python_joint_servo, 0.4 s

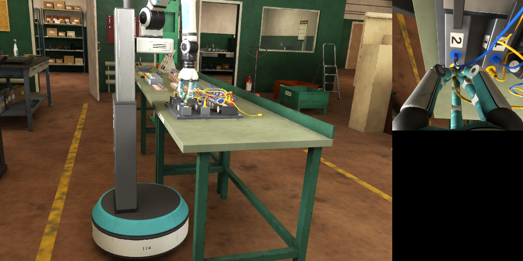R joints 63 37 137 -3 6 -10, 208 -288 969, 0 0 -100, 65 -76 0, 6, tips 0 -13 146, 11 -4 145, 2 6 148, -11 8 149, -14 -11 147. Torso joints 893. Base. Camera -199 -1938 1259, 26 93 -26, 97 -26 4
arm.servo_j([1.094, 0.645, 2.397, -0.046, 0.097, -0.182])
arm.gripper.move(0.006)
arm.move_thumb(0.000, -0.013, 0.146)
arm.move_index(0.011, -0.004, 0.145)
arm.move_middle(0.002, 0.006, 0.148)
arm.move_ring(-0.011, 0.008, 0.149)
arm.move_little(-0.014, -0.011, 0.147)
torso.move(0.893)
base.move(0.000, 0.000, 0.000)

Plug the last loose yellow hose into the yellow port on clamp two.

arm.servo_j([1.103, 0.676, 2.377, -0.046, 0.088, -0.190])
arm.gripper.move(0.000)
arm.move_thumb(0.000, 0.004, 0.136)
arm.move_index(0.009, -0.002, 0.144)
arm.move_middle(-0.003, -0.003, 0.143)
arm.move_ring(-0.007, -0.009, 0.140)
arm.move_little(-0.009, -0.002, 0.144)
